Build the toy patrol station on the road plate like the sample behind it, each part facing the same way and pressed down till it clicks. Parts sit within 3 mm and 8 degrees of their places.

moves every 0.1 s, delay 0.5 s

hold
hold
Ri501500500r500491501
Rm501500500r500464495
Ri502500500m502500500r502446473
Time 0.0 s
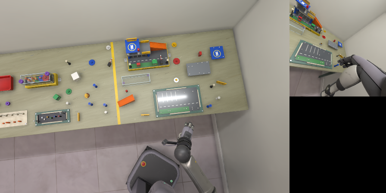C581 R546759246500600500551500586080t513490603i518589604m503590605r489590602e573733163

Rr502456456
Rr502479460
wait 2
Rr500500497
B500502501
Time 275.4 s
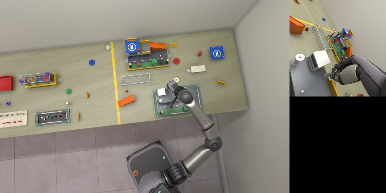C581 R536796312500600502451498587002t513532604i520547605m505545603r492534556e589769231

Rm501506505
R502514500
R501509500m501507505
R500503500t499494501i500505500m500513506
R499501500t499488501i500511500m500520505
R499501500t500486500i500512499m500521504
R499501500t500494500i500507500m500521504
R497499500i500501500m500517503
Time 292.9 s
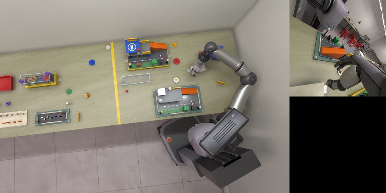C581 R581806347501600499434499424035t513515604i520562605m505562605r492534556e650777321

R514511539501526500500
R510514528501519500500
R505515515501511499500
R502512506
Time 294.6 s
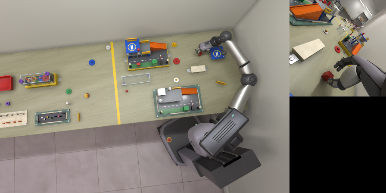C581 R594815379500600500401500489030t513518605i520561605m505561605r492534555e651781321

Rt500504500i500495500m500495500
Rt500504500i500495500m500495500
Rt500499500i500498500m500497500
Rt500506498i500498499m500498499
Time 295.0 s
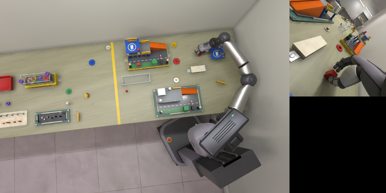C581 R593821379500600500401499489020t513523605i520556605m505556605r492534555e652783321

Rt501513496i499496498m500496498r500500498
Rt502518494i499494498m500494497
Rt502516495i499493498r500500497
Ri499492498m500493497
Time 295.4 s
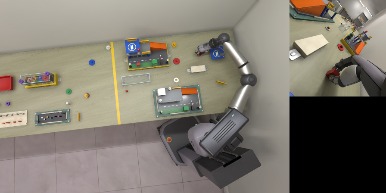C581 R593822379499600500401499489013t513525605i520551606m505551606r492534555e652783321

Ri499491497r500500498
R499497498501499500500t501515495r500500498
R498488495501497500500
R496477489500494500500i498493497r500500498
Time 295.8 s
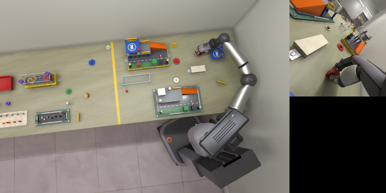C581 R593822380499600500401499489011t513527604i520552605m505551605r492534554e652783321

R492468475500486500500
R488463461500478500500t502515495r500500498
R485463451500472499500
R484463447500469500500
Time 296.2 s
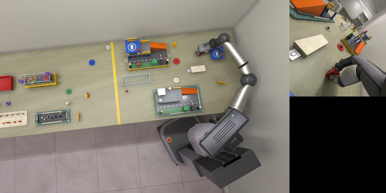C581 R593822379499600500401499489011t513527604i521551605m506551605r492534552e652783321

R483465445500468500500m499492496r500501499
R483465444500468500500
R483466444500468500500
R483467446499469500500
